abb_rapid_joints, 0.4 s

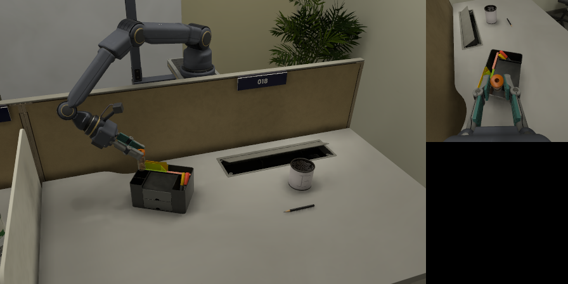R joints 55 70 -3 58 40 94 35, 469 -295 168, 21 77 -60, 97 -26 0, 26. Camera 1469 -409 812, -80 28 -53, 32 95 1
MoveAbsJ [54.9,69.9,-3.4,57.8,39.6,93.9,35.0], vmax, fine, tool0;
g_MoveTo 26.5;

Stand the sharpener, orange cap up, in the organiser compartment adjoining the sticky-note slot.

MoveAbsJ [54.7,72.7,-3.6,56.1,39.3,92.8,34.6], vmax, fine, tool0;
g_MoveTo 24.2;
